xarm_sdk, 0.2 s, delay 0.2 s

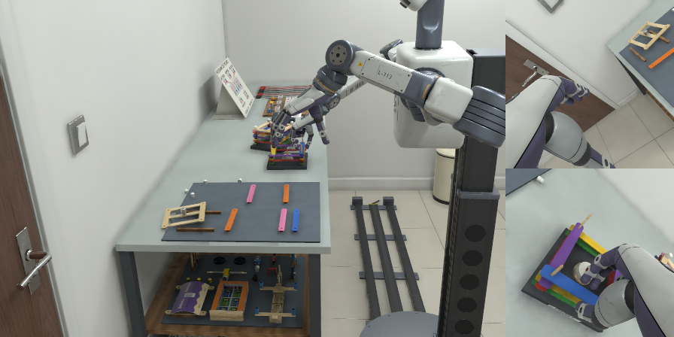R 464 -395 77, 1 0 -100, 100 8 1, 24, tips 15 27 124, 23 66 126, 7 66 125, -10 41 66, -22 39 59. L 374 388 368, 0 0 -100, -100 0 0, 96, tips 15 12 123, 21 -106 124, 4 -106 125, -13 -107 122, -28 -104 102. Base. Camera 236 1556 761, 20 -91 -37, -98 -20 -6
right.set_servo_cartesian([463.8, -395.1, 76.8, 179.2, 0.0, 94.5])
right.set_gripper_position(212)
right.move_thumb(14.6, 27.2, 124.5)
right.move_index(23.4, 66.5, 125.5)
right.move_middle(6.7, 65.9, 125.3)
right.move_ring(-9.7, 40.5, 66.0)
right.move_little(-21.7, 39.3, 59.4)
left.set_servo_cartesian([374.2, 388.0, 367.6, 180.0, 0.0, -90.0])
left.set_gripper_position(850)
left.move_thumb(15.1, 12.0, 123.1)
left.move_index(21.1, -105.7, 124.2)
left.move_middle(4.0, -106.2, 125.3)
left.move_ring(-12.5, -106.9, 121.5)
left.move_little(-28.1, -104.4, 102.2)
base.move(0.0, 0.0, 0.0)

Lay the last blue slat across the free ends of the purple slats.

right.set_servo_cartesian([462.2, -369.8, 138.7, 179.2, 0.0, 94.5])
right.set_gripper_position(215)
right.move_thumb(14.7, 27.0, 124.5)
right.move_index(23.3, 65.9, 125.5)
right.move_middle(6.6, 66.0, 125.2)
right.move_ring(-9.7, 40.5, 66.1)
right.move_little(-21.5, 39.4, 59.5)
left.set_servo_cartesian([374.0, 388.1, 367.7, 180.0, 0.0, -90.0])
base.move(0.0, 0.1, 0.0)
